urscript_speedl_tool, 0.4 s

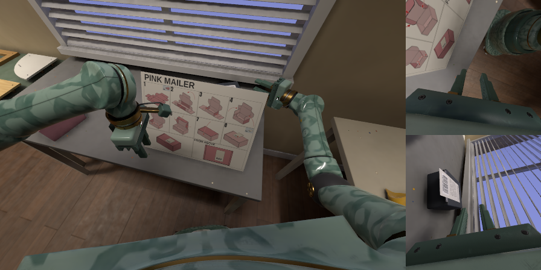R 234 411 532, -68 12 73, -8 -99 9, 28. L -170 384 212, 0 100 -7, -1 -7 -100, 33. Base. Head -6 56. Camera 563, 0 83 56, 100 0 0

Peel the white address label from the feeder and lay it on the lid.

speedl(in_tool([0.102, -0.094, 0.014, 0.02, 0.02, -0.02]), a=5) # right
rq_move(190) # right
speedl(in_tool([0.000, 0.000, 0.000, 0.00, 0.00, 0.00]), a=5) # left
rq_move(179) # left
set_base([0.000, 0.000, 0.000])
set_head([0.00, 0.00])
